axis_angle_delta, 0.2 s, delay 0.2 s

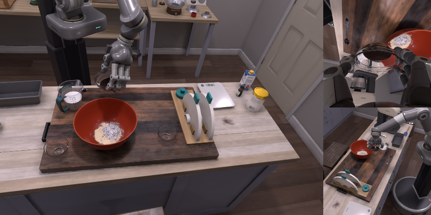R 588 -141 240, -11 -37 -92, 96 -28 0, 112, tips 0 -70 176, 30 53 178, 0 66 178, -30 62 178. Base. Camera 1213 -575 852, -41 56 -72, 72 68 12

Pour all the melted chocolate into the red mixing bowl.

position: 9.8 -3.5 -0.5; rotation: 0.53 -0.23 -0.82 9.3; gripper: 9.7; thumb: 0.0 2.1 0.1; index: 0.0 -0.4 0.0; middle: 0.0 -1.9 0.0; ring: 0.0 -1.5 0.0
base: 0.0 0.0 0.0
